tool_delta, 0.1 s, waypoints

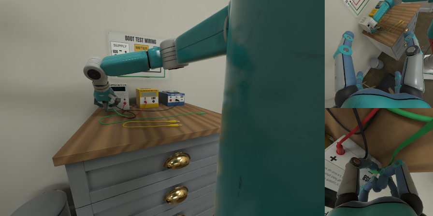R -280 121 545, -17 80 58, -96 0 -29, 11, tips 0 -12 111, 7 0 74, 0 13 111, -4 0 74. L -328 -272 -38, 20 55 81, 97 -23 -8, 126, tips 0 73 123, 73 0 123, 0 -73 123, -73 0 123. Base. Head -58 13. Camera 156, 0 23 97, 100 0 0

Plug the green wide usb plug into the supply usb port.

R497503505500500500489t500508494i568500547m500488492r430500548 L500500500 B500500500 E500500
